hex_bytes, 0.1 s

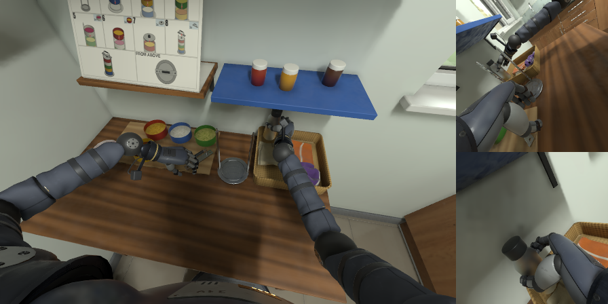R 207 543 592, -40 34 85, 91 0 42, 50, tips 15 12 125, 24 77 125, 6 78 125, -10 43 55, -22 42 51. L -159 585 359, 18 98 3, -97 18 -16, 40, tips 15 -20 125, 21 -75 125, 4 -75 125, -13 -75 122, -28 -77 109. Base. Head 8 52. Camera 698, 0 79 61, 100 0 0

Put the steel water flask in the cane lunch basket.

7C581D8377B47F3813A0D800800800800800800800800800800800800800800800800800800800800800949800800800800800800800800800800800800800800800800800800800800
